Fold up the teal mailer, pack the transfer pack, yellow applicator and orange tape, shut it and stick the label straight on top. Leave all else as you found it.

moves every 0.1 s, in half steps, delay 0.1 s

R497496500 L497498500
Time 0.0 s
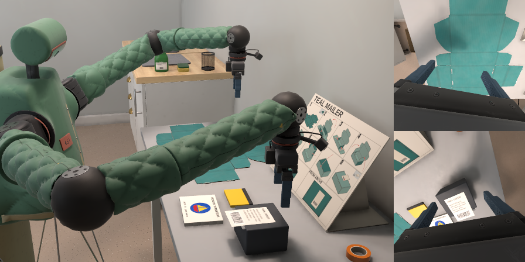C521 R555640497500600500498500400110e449603429 L541627681500600500498500400110e450592768

R497494500 L497494500
R497484500e512490508 L497484500e511488494
R499470501e512474508 L497470500e511474494
R497456500e512462508 L497456500e511462494
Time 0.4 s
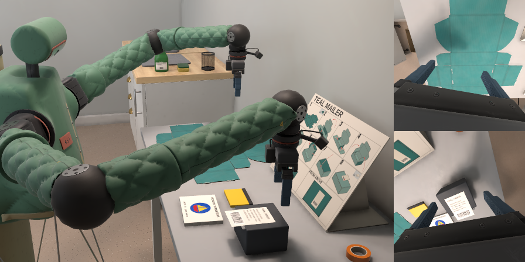C521 R555637497500600500498500400110e449602429 L541625681500600500498500400110e450591768

R497448500e512458508 L497448500e511458491
R497442500e513458510 L499444501e511456491
R497450500e513462510 L497452500e513460493
R500456500e512460508 L499454499e513460493
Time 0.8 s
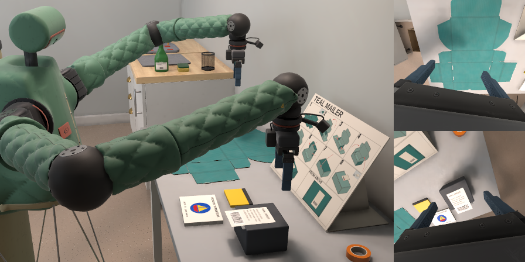C521 R555627497500600500498500400110e449593429 L540615682500600500498500400110e450582768

R500458500e512460508 L499456499e513460493
R497456500e512462508 L499458501e511460494
R497450500e512458508 L499452501e510458493
R497456500e512462508 L497456500e510462493
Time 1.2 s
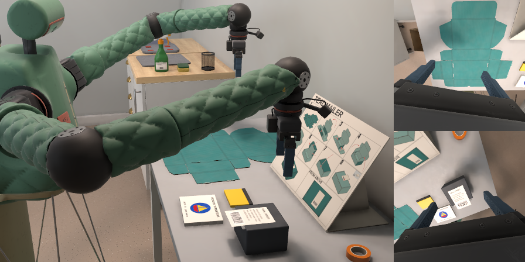C521 R555618497500600500498500400110e449584429 L541606681500600500498500400110e450573768

R497464500e513468507 L497464500e511468494
R499460501e513466507 L497460500e511464494
R499454501e513460510 L497454500e513458493
R497456500e512460508 L497456500e513460493
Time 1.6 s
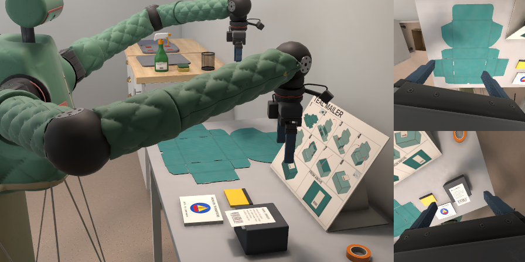C521 R555609497500600500498500400110e449575429 L541597681500600500498500400110e450564768

R497464500e512462508 L497464500e511462494
R497476500e513474507 L497476500e511472494
hold
hold
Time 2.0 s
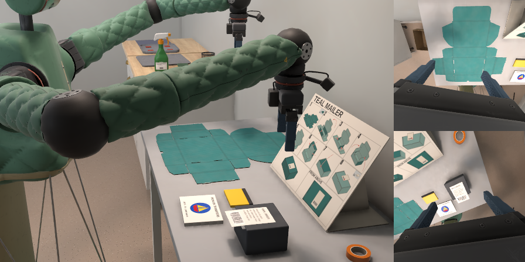C521 R555603497500600500498500400110e449567429 L540591681500600500498500400110e450556768

R499496501
hold
hold
R514498497497498489460 L497500494500500500460
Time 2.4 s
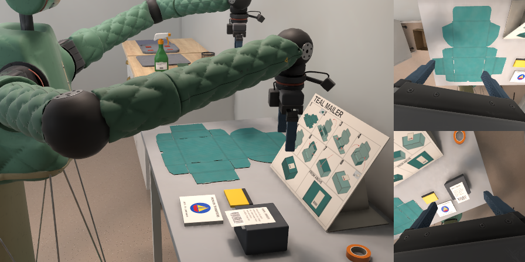C521 R555604497500600500498500400110e449567429 L541592681500600500498500400110e450556768

R541500492492496473500 L499506483
R573496486487494455500 L500516467
R600486484484488438500e507506504 L501522455
R607468485478482430500e501500501 L501524452501502499500
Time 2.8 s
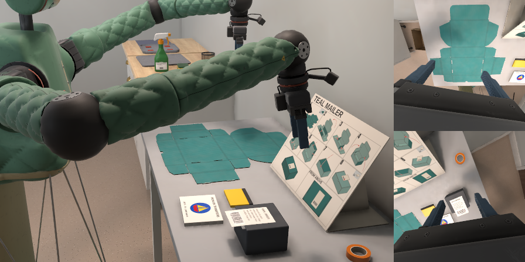C521 R566603495523597494501493400070e449568429 L541594676500600500498500400110e453556767

R604448491474476426500 L501524452501504496500
R593430503472470427500 L500526450504512493500
R582422514471468429500 L500528448508518491500e541496465
R566414526468464432500 L502530442511526488500e544492459
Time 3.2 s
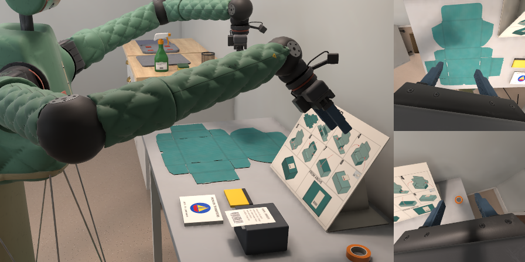C521 R588593494570571487510472405070e447568428 L542601666503600503492503400070e458556762

R552408538465462435500 L504532438514532485500e547496456
R534408551463460437500 L504534438515534484500e547500456
R519410565459456439500 L502532439516536483500e547496453
R502420574459456445500 L503530445516536483500
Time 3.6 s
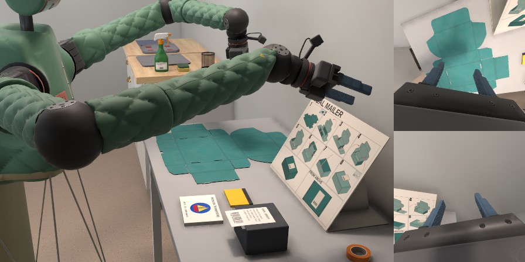C521 R599575503595530497516442420070e446571427 L543608653515598511471515406070e466554755

R487426587455454446500 L500530445516536483500
R473444593453454450500 L501528449514534483500
R462458599450454453500e510522504 L501526452514536483500
R451472602446454455500 L501528452516538483500
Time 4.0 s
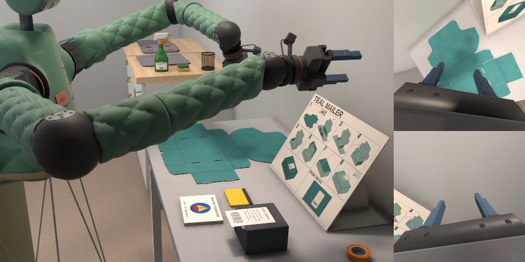C521 R596562521597497526511415449070e446575426 L544615641531594517450531419070e473554747

R442488599445454459500 L503526453516536483500e533498459
R432508598444454461500 L501526452516536483500
R429524590442456465500 L501524452515536481500
R426542581438456466500 L500528450516536483500
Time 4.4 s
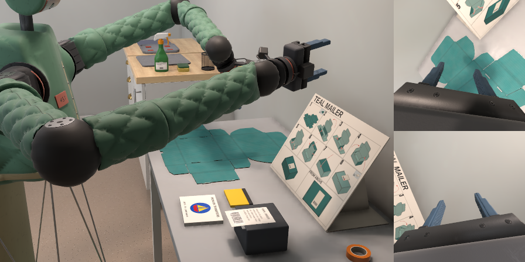C521 R584562541580488558494401488070e445578425 L545621630547586517436547440070e479553740

R424556574435458467500 L503528450516536483500
R425574562434460471500 L501528449516536483500e531506458
R429586549431462474500 L501530446516536483500e531506458
R436592530430466475500 L503530445515536484500e532510451
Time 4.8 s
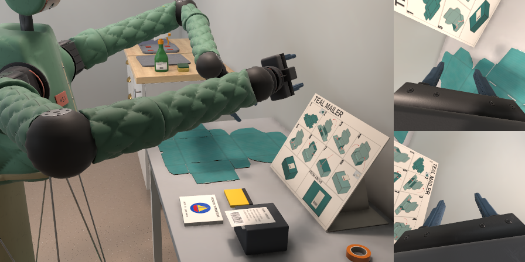C521 R569577555559507581470409529070e443573424 L545628619562577513430562465070e485553732

R441604516429468477500 L502534439515536484500
R449608496427470478500 L504534438514534483500
R457608481426474480500 L504534438512530484500
R466602466426478482500e509426528 L501532443511524488500e532518445
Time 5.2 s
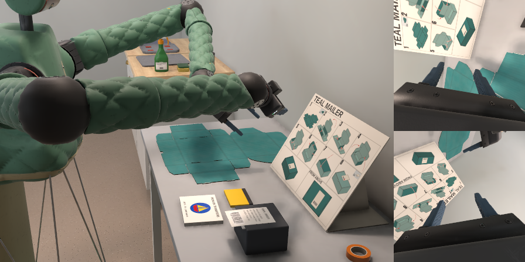C521 R557600556544541580446441560070e442559426 L547636605573568503432573491070e491555723

R476594453429482482500e511450524 L500528450508518491500e528514450
R484580444434486485500e512482514 L501522455e527518451
R491562442443490488500e514510505 L502522460e524522454
R497542451454494490500e516524501 L502516469
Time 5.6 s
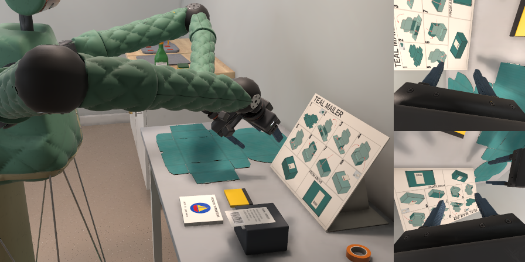C521 R553619545542570557433482572070e441547430 L547642594577564499436577501070e497557712

R499528463466498493500e516522501 L499512480
R498514482480500495500e516516504 L498502490
R497500497e513506507
hold
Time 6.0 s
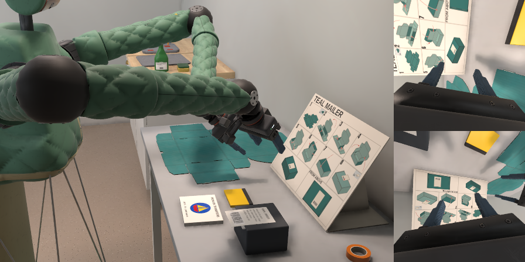C521 R553625538545579543431500572070e441551428 L548645590577564499436577501070e499559706

hold
hold
hold
R496496504 L497496503
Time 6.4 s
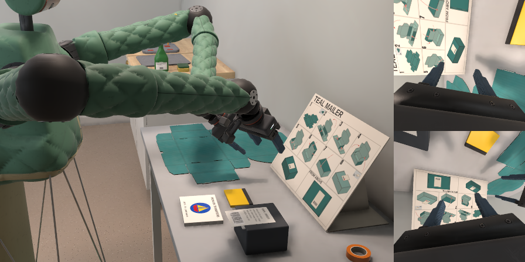C521 R553625539545579543431500572070e441550429 L548644590577564499436577501070e499559707

hold
hold
hold
hold
hold
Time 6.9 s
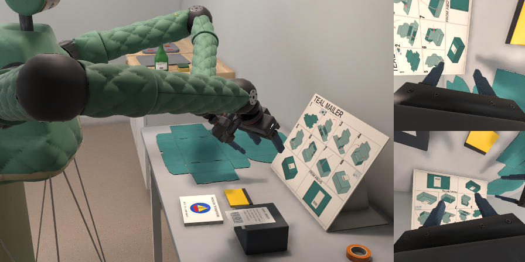C521 R553624539545579543431500572070e441550429 L548644590577564499436577501070e499559707

B495502502
B486507507
B475511512
R489488509 B466515516
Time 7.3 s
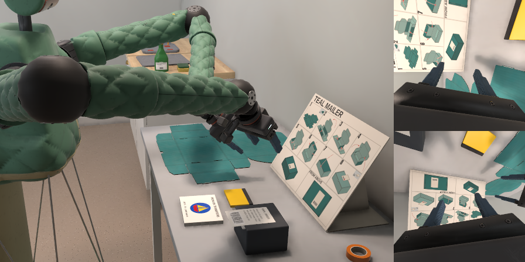C521 R551625543544579543430500571070e440550431 L545645594576564500436576500070e495559710

B456518521
B449520525
B443524526
B439527528
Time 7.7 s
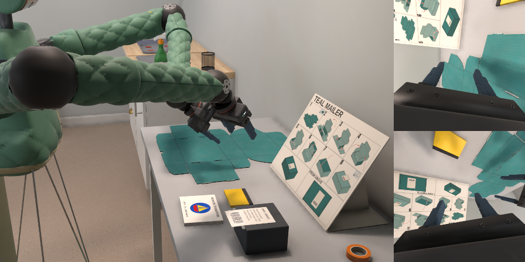C521 R534624564541579546425500567070e432550443 L524644615577564505436577496070e471559725

B438527528
B439527529
B440527529
B444525527
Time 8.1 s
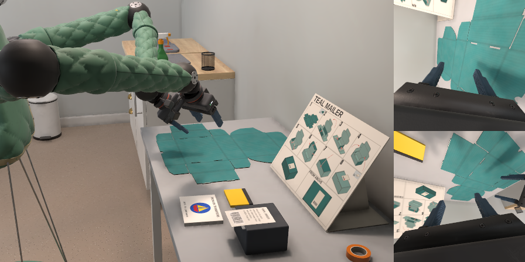C521 R510624591537579549420500560070e419550462 L496644641576564511437577491070e434559745

B448523524
B455520521
B463516518
B473512513
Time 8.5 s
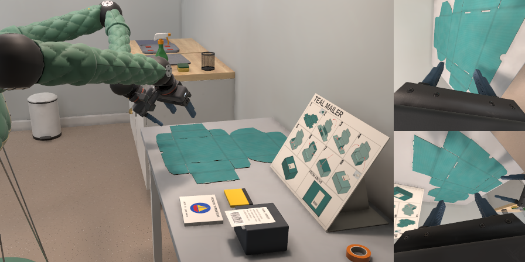C521 R489624611534579552416500555070e407551476 L472644659575564516437577486070e402559760

B484507507
hold
hold
hold
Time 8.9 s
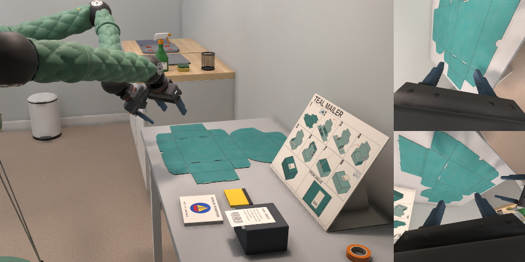C521 R483624616533579552415500553070e402551482 L466644664575564518438577485070e390559765

hold
hold
hold
hold
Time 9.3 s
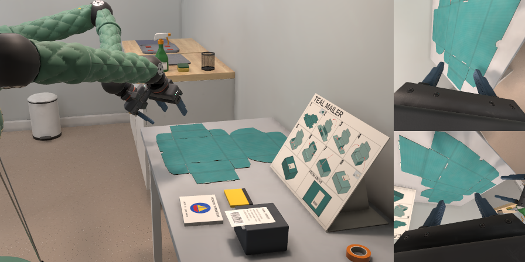C521 R483624616533579552415500553070e402550481 L465644664575564518438577485070e390559765

hold
R500500503 L497500500500500500495
R508508515e526520519 L489506495
R519522532e543534533 L476518488500500497500
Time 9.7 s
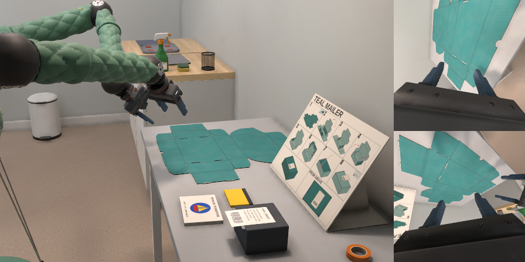C521 R484625616533579552415500553070e402550481 L465644664575564518438577485070e390559765

R538544555 L463536478501500490500
R555558573 L452550472505500480500
R562568586 L444560463509500470500
R563568584 L439560462510500463500e552568433
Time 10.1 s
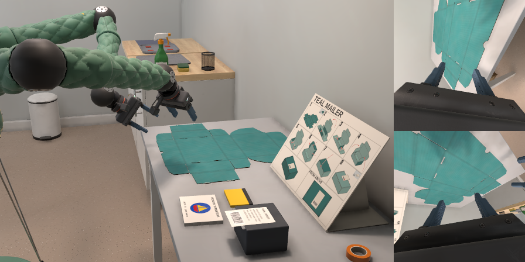C521 R493635628532579552415500553070e413555492 L457653659581556519446583487065e394565761

R562568583e574532608 L441558461509502462500e550570424
R560570582e568538611 L449556463507502466500e547572426
R553578575500502497500 L472552477505500474500e532566442
R544586564 L494548489504500481500e521554457
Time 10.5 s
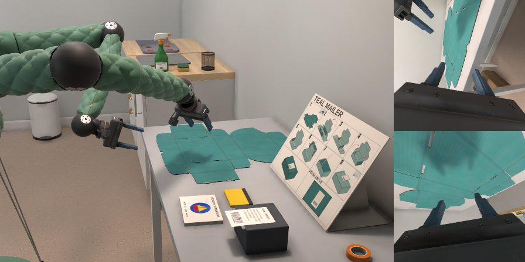C521 R507651646532579552415500553070e427560512 L446666651592532521468595493065e404579746

R527572539 L508534500504500490500
R510554518 L511522502
R500526503 L507510501
L500500500
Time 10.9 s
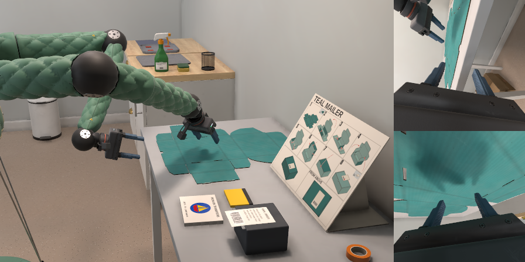C521 R513666653533579552416500553070e435568525 L448674650594526522475597495065e407586740

R496496502
hold
hold
hold
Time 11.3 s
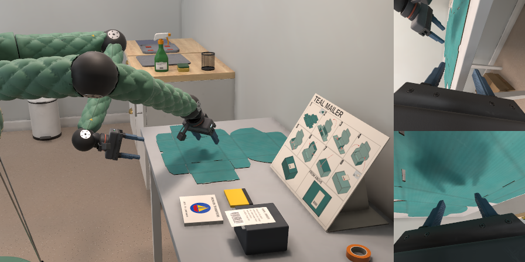C521 R512666653533579552416501553070e435569525 L448674650594526522475597495065e407587740

R497514500
R497530500
R496534502
R497524503 L499498501499500499500
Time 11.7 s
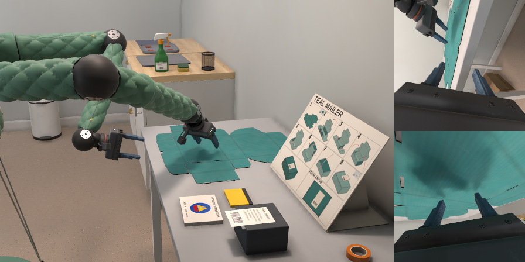C521 R513671653533579552416500554070e435571526 L449674650594526522474597495065e407587740

R496520502500500500500
R494518500 L497498500
R492512500
R486512498499500501500
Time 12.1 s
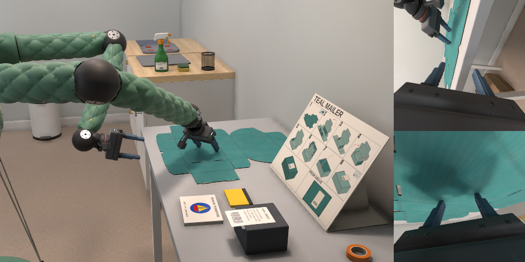C521 R513674653534578553416500554070e436573527 L448674650594526522475597494065e407587740

R476512496
R466514495e502504504
R460514493
R457514493
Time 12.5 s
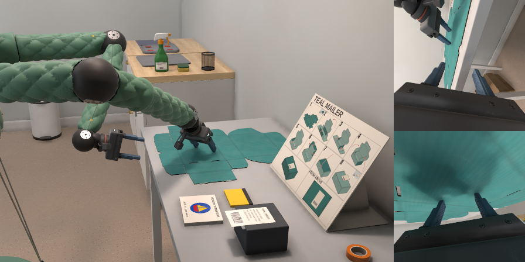C521 R509674652534578553416500554070e435572525 L449674650594526522475597494065e407587740

R460514493
R459514491
R459514491e498524487
R459514491e497538480
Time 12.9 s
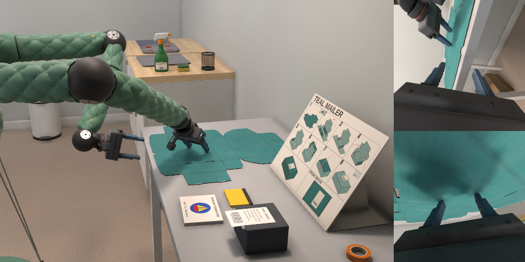C521 R502674651534578553416500554069e434572522 L449674650594526522475597494065e407587740

R459514491e498538484
R459514491e500520494
R457514493
R460514493
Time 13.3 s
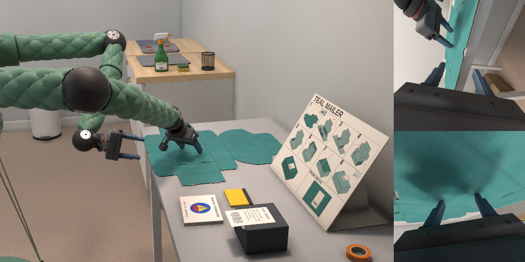C521 R496674649534578553416500554069e432576516 L449674650594526522475597494065e407587740

R460514493
R460514493
R459514491
R459514491
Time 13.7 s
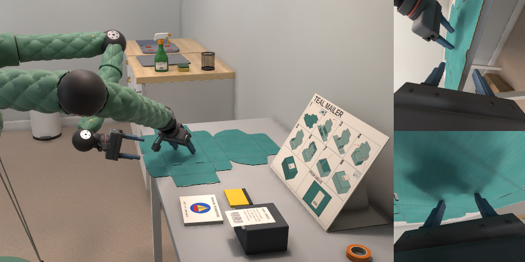C521 R489674648534578553416500554069e430577512 L449674650594526522475597494065e407587740

R457514493e501508501
R459514494e501504501
R460514493e501506501
R464514494e501508501
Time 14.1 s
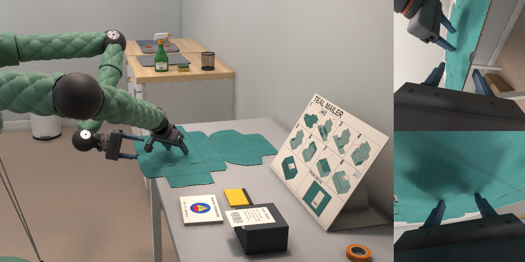C521 R483674646534577553416500554069e429578508 L449674650594526522475597494065e407587740

R473514497e504506507
Re507504513
hold
R492512500
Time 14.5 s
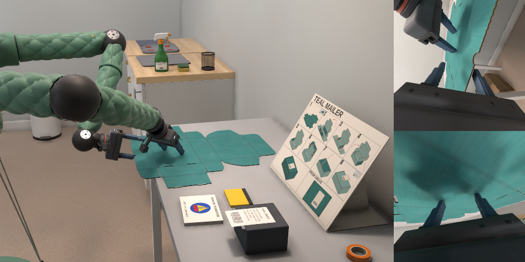C521 R480674646534578553416500554069e428578507 L449674650594526522475597494065e407587740

R492510500497500503503 L500498500500500500460
R499498501 L504496496499500504460
R506482503 L507492493499498507460
R516460504499500504500e505468515 L507492493499498507460
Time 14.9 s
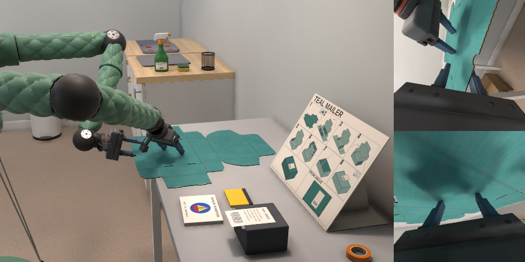C521 R480674645534578552416500554072e428578507 L449674649594528522473596494031e407587740

R520444505502502510500e505466518 L504494493499498504475
R527440501506508522500e500492503
R531444496511512538500e500520494
R534452490516514548500e501540493
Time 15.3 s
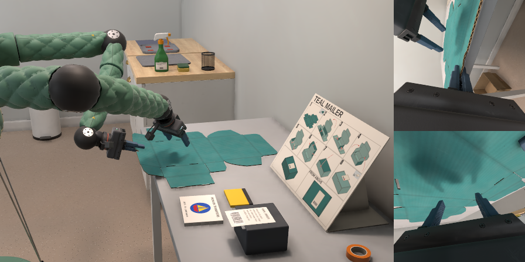C521 R485663646526580554419488557072e427572507 L451673648593530523471596493003e407587740

R535454489519516553500e504546498 L497498503499500504500
R534464485519518556500 L486496515496502513500
R532466483519518556500 L471492533495502523500e476480552
R533470482519518556500 L456480552495500526500e467466568
